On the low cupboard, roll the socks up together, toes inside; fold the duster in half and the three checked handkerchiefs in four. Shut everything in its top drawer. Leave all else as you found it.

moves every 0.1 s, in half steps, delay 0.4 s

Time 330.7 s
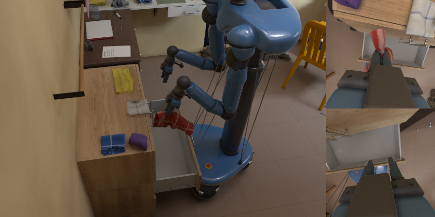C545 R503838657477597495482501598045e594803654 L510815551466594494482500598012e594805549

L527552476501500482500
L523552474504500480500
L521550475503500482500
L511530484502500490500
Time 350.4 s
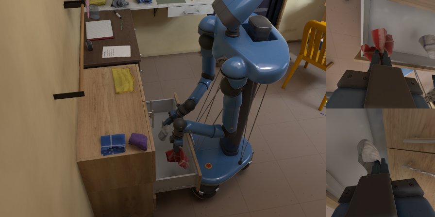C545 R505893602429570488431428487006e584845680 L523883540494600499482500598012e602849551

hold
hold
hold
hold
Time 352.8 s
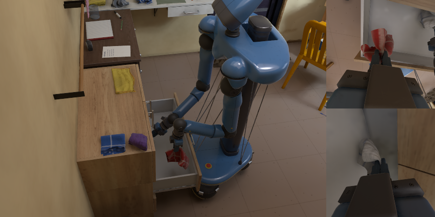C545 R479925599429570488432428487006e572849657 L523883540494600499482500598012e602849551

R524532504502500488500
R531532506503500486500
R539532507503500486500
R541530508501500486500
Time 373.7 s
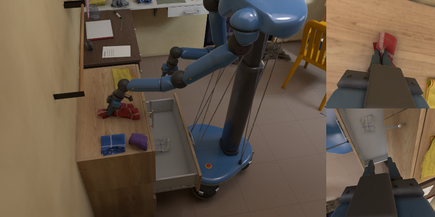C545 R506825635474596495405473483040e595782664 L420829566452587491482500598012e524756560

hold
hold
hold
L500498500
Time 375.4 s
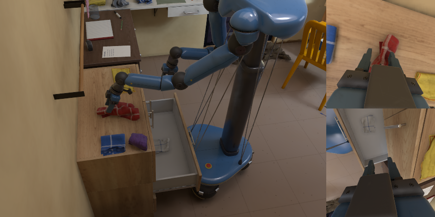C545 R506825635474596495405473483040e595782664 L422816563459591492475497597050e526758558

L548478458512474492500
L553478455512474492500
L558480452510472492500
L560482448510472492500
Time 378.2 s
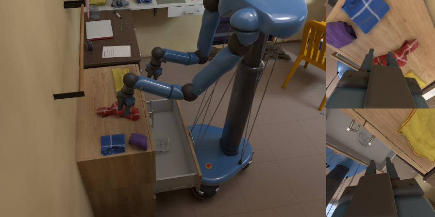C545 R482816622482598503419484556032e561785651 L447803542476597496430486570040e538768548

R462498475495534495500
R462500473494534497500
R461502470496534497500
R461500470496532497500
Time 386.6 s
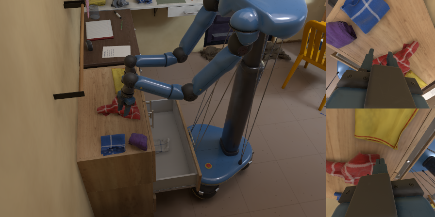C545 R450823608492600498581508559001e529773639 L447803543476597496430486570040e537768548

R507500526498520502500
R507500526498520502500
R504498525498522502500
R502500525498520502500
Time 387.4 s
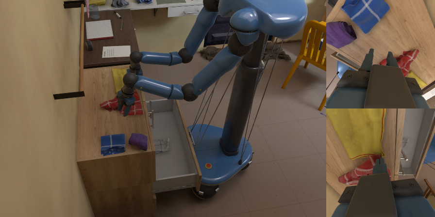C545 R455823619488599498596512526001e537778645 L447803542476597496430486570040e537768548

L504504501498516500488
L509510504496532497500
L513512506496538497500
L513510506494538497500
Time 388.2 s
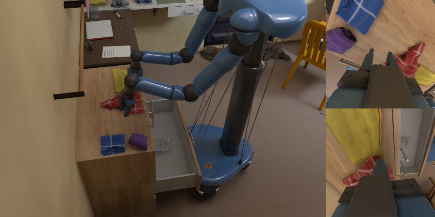C545 R455823622487599497597513518001e538779646 L449805543477597499448489585040e539769547

L514512511494536497500
L516512513497536495500
L516512513497538495500
L514512513494538497500
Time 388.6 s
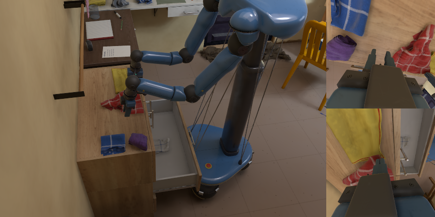C545 R455823622487599497597513518001e538779646 L451808545479598501471492595028e541771548

L514512513494538497500
L514512513496536497500
L516512515496536497500
L516512515494538497500
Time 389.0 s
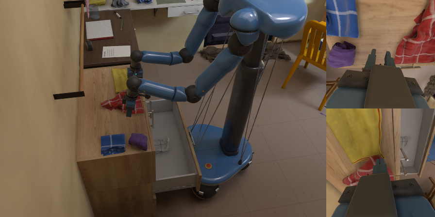C545 R455823622487599497597513518001e538779646 L454810547482598504499496600028e542772548

L516512515494538497500
L516512515496536497500
L518512515496536497500
L517512517494538497500
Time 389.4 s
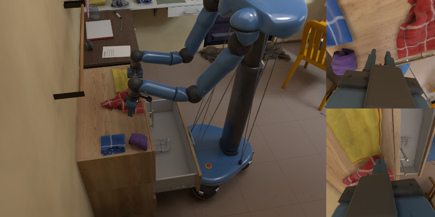C545 R455823622487599497597513518001e538779646 L458813551486599505531500595028e544773549

L516512521494538497500
L516512523497536495500
L516514525497536495500
L515514529496538497500
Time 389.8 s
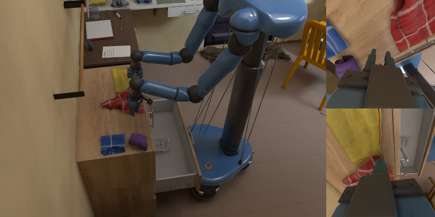C545 R455823622487599497597513518001e538779646 L461816554490599505557502582028e546774550

L517512531496538497500
L517512531494536497500
L519514532494536497500
L518514534496536497500
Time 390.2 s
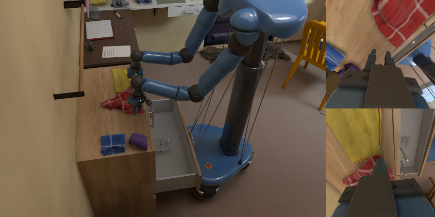C545 R455823622487599497597513518001e538779646 L464819559493600504576502565028e547774552

L518512536496536497500
L516512533496534497500
L511508520498522498500
L503502507
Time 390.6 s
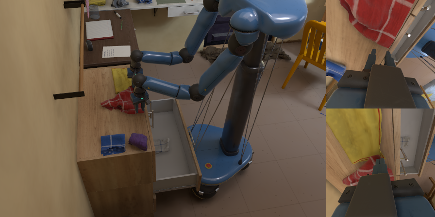C545 R455823622487599497597513518001e538779646 L469822567497600502593502538028e549775555

hold
hold
L502514502500500500503
L503528507
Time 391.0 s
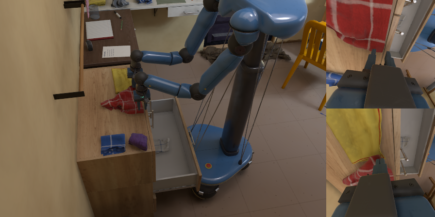C545 R455823622487599497597513518001e538779646 L471825572499600500598501518028e550776557

L503530507
L501524504498500502500
L502520502
L502514500
L500510498
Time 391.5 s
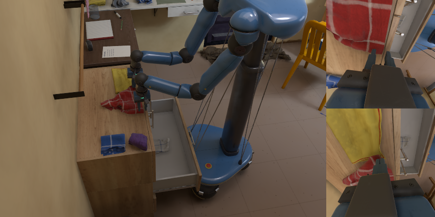C545 R455823622487599497597513518001e538779646 L472827573499600500598501518028e550776558

L500506500
hold
hold
L500502500500500500495
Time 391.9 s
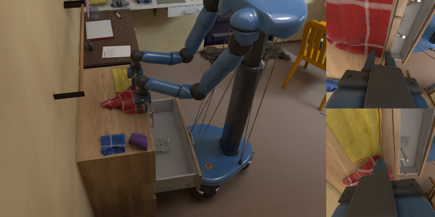C545 R455823622487599497597513518001e538779646 L472832574498600499598502518031e551776558

hold
hold
hold
L502502498500500498495
L500502500
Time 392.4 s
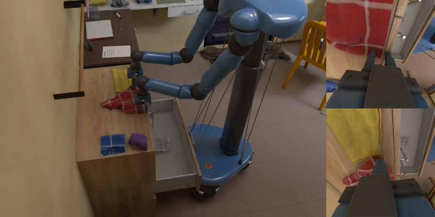C545 R455823622487599497597513518001e538779646 L472833574498600499598502518031e551776558

L496502499500500500495
L494502499
L494502497500500500492
L494502497500500500492
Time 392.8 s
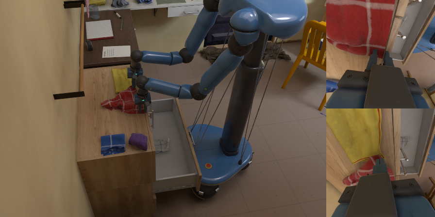C545 R455823622487599497597513518001e538779646 L472833574498600499598502518021e551776558

L494502499
L490502498500500502500
L487502496499500504500
L492502497499500504500
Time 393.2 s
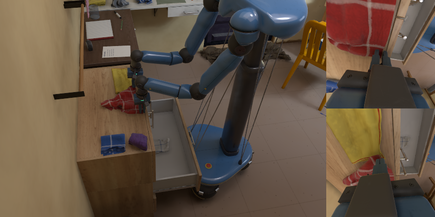C545 R455823622487599497597513518001e538779646 L471833574498600499598502518009e550776558

L498500500500500502495
L500500500
hold
hold
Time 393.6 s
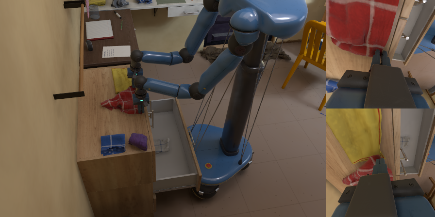C545 R455823622487599497597513518001e538779646 L469833573496600499598504518008e549775558

hold
hold
L500492500500500500520
L500486500500500500532
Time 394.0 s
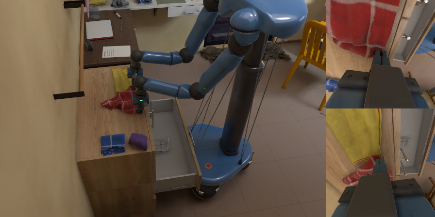C545 R455823622487599497597513518001e538779646 L468833573496600499598504518007e549775558

L496486499501500496500
L494492499501500494500
L492500499501500494500
L492506499
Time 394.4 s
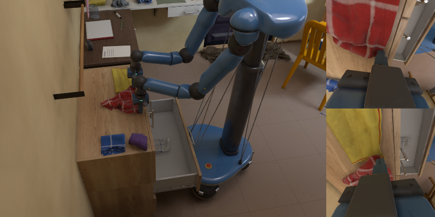C545 R455823622487599497597513518001e538779646 L468833573496600499598504518000e549775558

L494510499
L498510502
L500510500
L500508500
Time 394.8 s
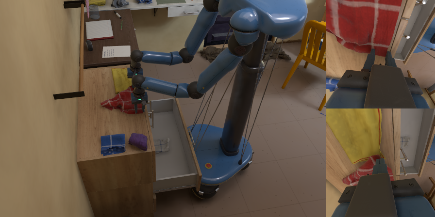C545 R455823622487599497597513518001e538779646 L467831573499600500598501518032e546774558

L500506500
hold
hold
L500498500
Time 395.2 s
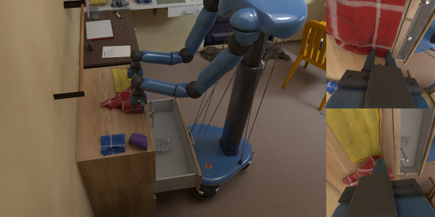C545 R455823622487599497597513518001e538779646 L466833573499600500598501518032e545773558

L502492500
L508492501
L516496503
L518500503502498500500
L518506503
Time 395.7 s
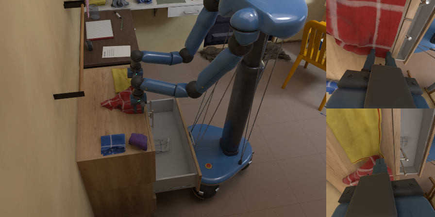C545 R455823622487599497597513518001e538779646 L466833573500600500598500518032e545773558

L510510502500500500500
L502510500
L500506500
hold
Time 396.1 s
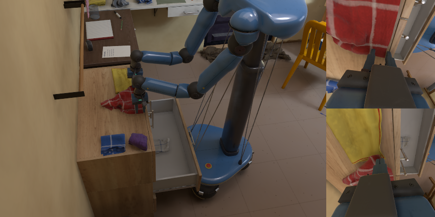C545 R455823622487599497597513518001e538779646 L469832573499600500598501519032e548774558

hold
L502506500500500498495
hold
hold
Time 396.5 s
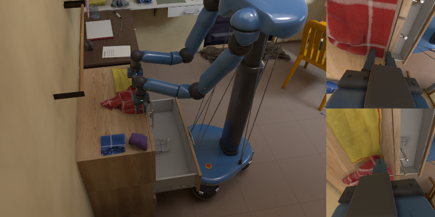C545 R455823622487599497597514518001e538779646 L470833574499600500598501519032e549775558

hold
L500506498500500498494
L498506498
L496506497500500500494
L494506499
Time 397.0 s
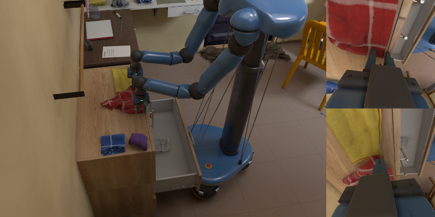C545 R455823622487599497597513518001e538779646 L470833574499600500598501519027e549775558

L496506497500500498492
L494506497500500498492
L492506497500500500500
L488506498500500502495
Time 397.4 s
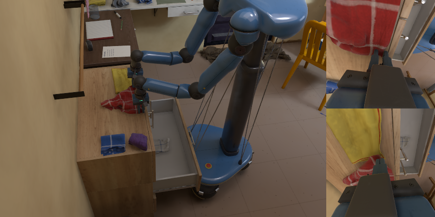C545 R455823622487599497597513518001e538779646 L469833573499600500598501519015e548775558

L490506498
L494506497
hold
hold
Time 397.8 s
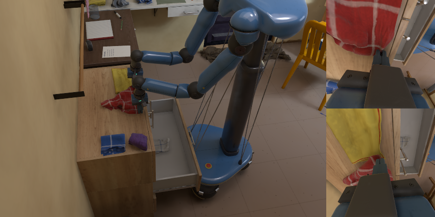C545 R455823622487599497597513518001e538779646 L468833573499600500598501519005e547774558

hold
L500504498
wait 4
R500496498 L496492497499500504500
R500492498 L495482495499502508500
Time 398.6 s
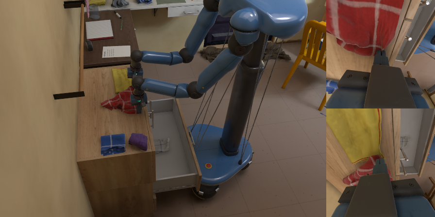C545 R455823622487599497597513518001e538779646 L467833573498600500598502519002e546774558

R501488496 L495474493496502509500
R503484494 L496470491496500511500
R503482494 L494466491498500512500
R501480492500500502500 L494466489498500510500
R498476489499500504500 L493464484499500508500
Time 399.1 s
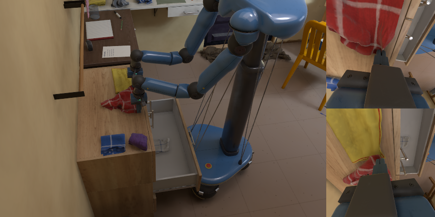C545 R455822621487599497597513518001e538779646 L466830572494600499598506518002e547774558

R496472487499500504500 L491462482499500506500
R493466484499500504500 L491458480499500506500
R489462482499500506500 L490454478499500506500
R489456480499500506500 L488452475499500506500
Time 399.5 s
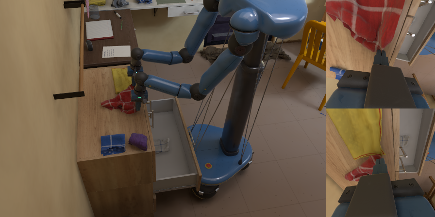C545 R455818620486599497597515518001e538778645 L464823570486599497597514518002e550776557

R490452478499500506500 L490450476497500506500
R488452475499500506500 L493450474497500506500
R490452476499500506500 L493450474499500504500
R494452479499500506500 L496452475499500504500
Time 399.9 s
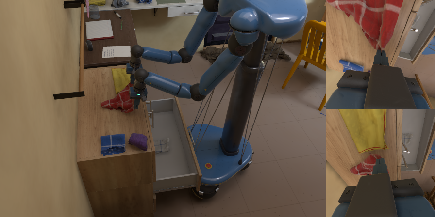C545 R453810616482598496597518518001e536777644 L462813565482598497597519518002e550776556

R500452480499500506500 L498452475499500506500
R502452480499500508500 L502450476498500510500
R504450478498500510500 L506448477498500510500
R506448479498500512500 L506450477498500510500
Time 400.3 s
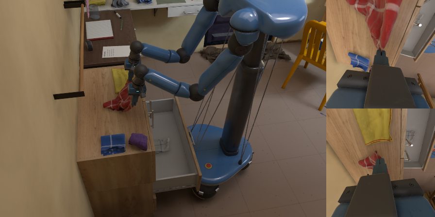C545 R451799611477597495596523518001e532775641 L460802560478597496596522518002e548775554

R508448481498500512500 L506450479498500510500
R508450481496500513500 L508450481498500512500
R505452483495502515500 L508452481497500514500
R506456487496500513500 L507456485497500514500
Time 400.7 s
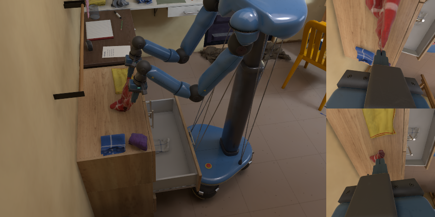C545 R451788606471595494594530518001e531774638 L461791554471596495594529517002e547774553

R508460489496500513500 L508460489497500514500
R509464494496500513500 L511464494497500514500
R513466494496500513500 L513466496499500514500
R515468497496500513500 L514468499499500514500
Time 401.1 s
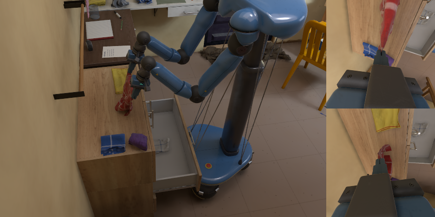C545 R453777602461592491590540516001e531774636 L462780550462592494591538517002e548775551

R514472499496500511500 L514472499500500512500
R508484499497500508500 L508484499499500508500
hold
R500500500
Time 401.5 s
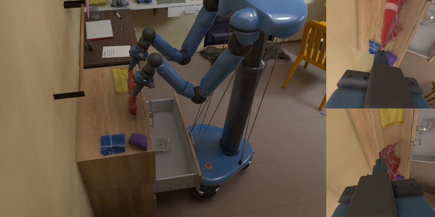C545 R455769600452587488586550515001e533774635 L465772549452588493586548516002e550776551

hold
hold
hold
R502498500
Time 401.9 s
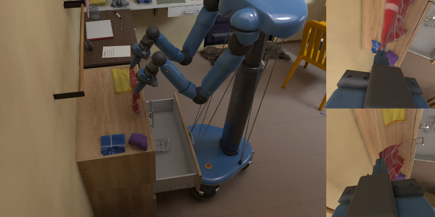C545 R457766600448584486583554514001e535775635 L467769549448585492584552516002e552777551

R502498500
hold
hold
hold
